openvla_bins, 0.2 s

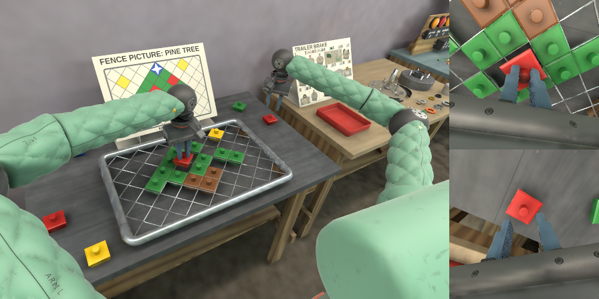R 212 -192 1202, -7 75 65, -94 -27 21, 36. L -136 16 905, -7 76 65, -86 28 -42, 16. Base. Camera 710, 7 -76 -65

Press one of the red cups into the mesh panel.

128 138 136 128 128 128 84 127 143 141 128 128 128 1 128 128 128
